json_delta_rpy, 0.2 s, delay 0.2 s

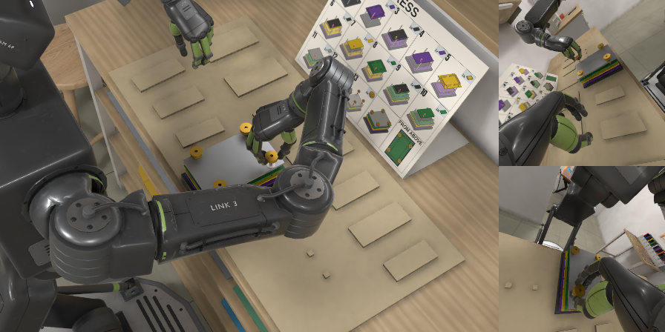R 451 -47 111, -1 0 -100, -91 41 1, 18, tips 15 29 124, 25 62 125, 6 62 125, -10 43 56, -22 42 51. L 438 268 128, 0 0 -100, -25 97 -1, 30, tips 15 -25 125, 24 -69 126, 6 -70 126, -10 -40 66, -21 -39 60. Base. Camera 3 -709 1191, 30 50 -81, 85 -52 0

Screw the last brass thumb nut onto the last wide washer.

{"right": {"position": {"x": -0.1, "y": 0.5, "z": -1.6}, "grip": 0.03}, "left": {"grip": 0.30}}
